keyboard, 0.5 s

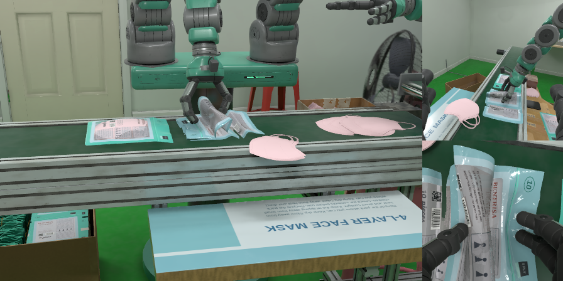R -4 381 1153, 6 94 -34, -94 -6 -33, 53, tips 0 -36 145, 12 34 146, -12 34 146. L 343 130 1229, -90 7 -43, -44 -6 90, 126, tips 0 75 145, 12 -74 147, -12 -74 147. Camera 1219, 1 36 93, 100 -2 0

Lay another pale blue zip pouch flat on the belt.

R> d1 f16 z6 thumb 0 -4 0 index 0 3 0 middle 0 3 0
